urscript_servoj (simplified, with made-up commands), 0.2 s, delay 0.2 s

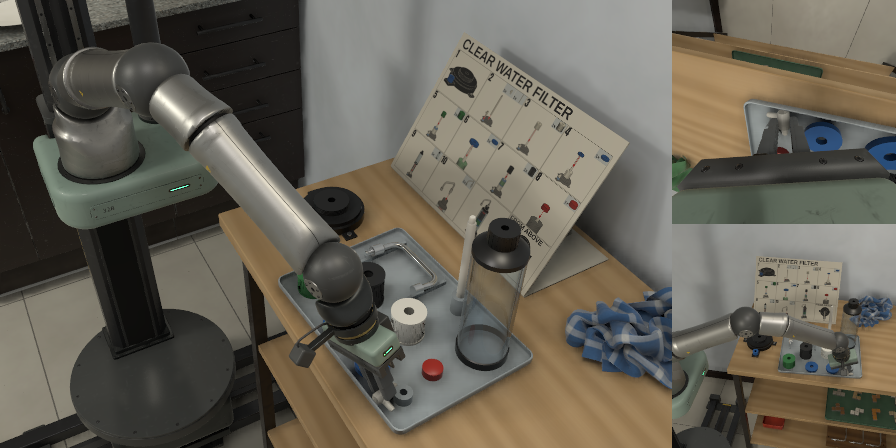R joints -7 58 15 65 -4 42 -89, 736 219 28, 23 23 -94, -93 -22 -28, 16. Torso joints 536. Base. Camera 1289 -148 906, -67 35 -65, 47 88 0
servoj([-0.1207, 1.0182, 0.2563, 1.1272, -0.0615, 0.7264, -1.5586])
rq_move(218)
set_torso([0.536])
set_base([0.000, 0.000, 0.0000])

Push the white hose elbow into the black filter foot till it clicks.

servoj([-0.1336, 0.8839, 0.2297, 1.2547, -0.0571, 0.7895, -1.4707])
rq_move(227)
